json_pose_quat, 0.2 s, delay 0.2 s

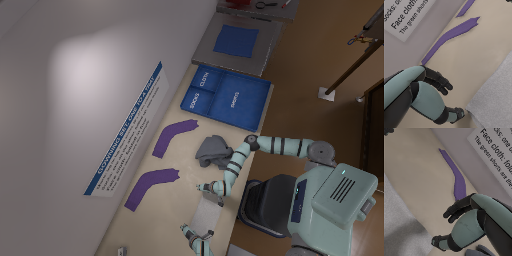R 523 98 80, 1 0 -100, 98 17 0, 36, tips 13 15 105, 18 64 105, 3 64 105. L 527 325 78, 0 0 -100, -99 17 0, 36, tips 13 -15 104, 18 -64 105, 3 -64 105. Base. Camera 462 163 1213, 22 -33 -92, -92 -37 -10
{"right": {"position": [0.523, 0.098, 0.080], "rotation": [0.003, 0.643, 0.766, 0.001], "gripper": 0.036, "thumb": [0.013, 0.015, 0.105], "index": [0.018, 0.064, 0.105], "middle": [0.003, 0.064, 0.105]}, "left": {"position": [0.527, 0.325, 0.078], "rotation": [0.001, -0.644, 0.765, 0.001], "gripper": 0.036, "thumb": [0.013, -0.015, 0.104], "index": [0.018, -0.064, 0.105], "middle": [0.003, -0.064, 0.105]}, "base": [0.000, 0.000, 0.000]}

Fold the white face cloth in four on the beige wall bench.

{"right": {"position": [0.515, 0.092, 0.112], "rotation": [0.000, 0.550, 0.835, -0.002], "gripper": 0.038, "index": [0.018, 0.065, 0.105], "middle": [0.003, 0.065, 0.105]}, "left": {"position": [0.528, 0.328, 0.106], "rotation": [-0.002, -0.553, 0.833, -0.002], "gripper": 0.038, "index": [0.018, -0.065, 0.105], "middle": [0.003, -0.065, 0.105]}}
